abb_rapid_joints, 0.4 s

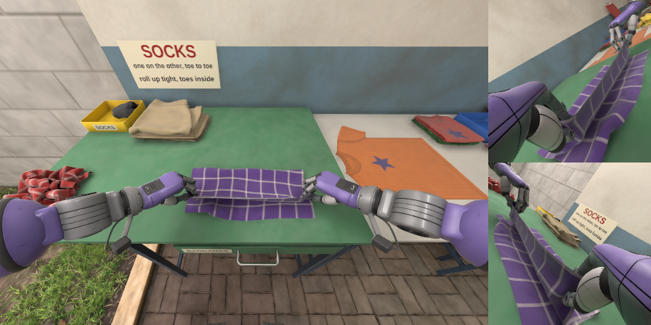R joints 60 83 -66 128 32 -7 32, 420 -184 866, 30 30 -91, 64 64 42, 0, tips 14 45 123, 22 51 126, 4 51 125, -13 47 122. L joints 68 80 -75 131 14 -12 50, 418 155 867, 30 -30 -91, -64 64 -42, 0, tips 13 -50 120, 21 -55 125, 4 -55 124, -13 -50 121. Torso joints 407. Base. Head 0 48. Camera 173 0 1285, 67 0 -74, 0 -100 0
T_ROB_R: MoveAbsJ [59.9,83.2,-66.3,127.8,31.9,-6.5,32.3], vmax, fine, tool0;
T_ROB_R: g_MoveTo 0.0;
T_ROB_R: Set_thumb [13.8,45.3,123.4];
T_ROB_R: Set_index [22.3,51.2,125.9];
T_ROB_R: Set_middle [4.4,51.3,125.0];
T_ROB_R: Set_ring [-12.7,47.2,121.8];
T_ROB_L: MoveAbsJ [67.8,79.6,-74.6,130.6,14.1,-12.4,50.0], vmax, fine, tool0;
T_ROB_L: g_MoveTo 0.0;
T_ROB_L: Set_thumb [13.4,-49.9,120.4];
T_ROB_L: Set_index [20.9,-55.2,125.3];
T_ROB_L: Set_middle [4.4,-54.9,124.5];
T_ROB_L: Set_ring [-12.5,-49.9,121.5];
Set_torso [406.9];
Set_base [0.0,0.0,0.0];
Set_head [0.0,48.0];

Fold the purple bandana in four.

T_ROB_R: MoveAbsJ [55.1,83.1,-62.6,128.0,27.1,-6.2,36.1], vmax, fine, tool0;
T_ROB_R: Set_thumb [18.4,71.4,109.9];
T_ROB_R: Set_index [18.9,33.5,117.8];
T_ROB_R: Set_middle [5.0,43.2,121.1];
T_ROB_R: Set_ring [-12.7,47.9,122.0];
T_ROB_L: MoveAbsJ [64.5,79.6,-72.6,130.7,10.5,-12.2,52.5], vmax, fine, tool0;
T_ROB_L: Set_thumb [19.6,-75.5,105.0];
T_ROB_L: Set_index [19.9,-34.6,115.6];
T_ROB_L: Set_middle [4.9,-44.9,119.6];
Set_base [0.2,0.2,0.0];
Set_head [0.0,47.8];
